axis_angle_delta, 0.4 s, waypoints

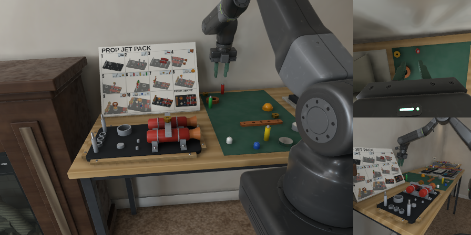R 778 -9 915, 20 1 -98, -7 -100 -2, 34. Camera -235 312 1229, 89 -9 -45, -13 -99 -4

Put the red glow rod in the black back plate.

position: 3.0 -1.8 -3.0; rotation: -0.20 -0.12 0.97 4.6
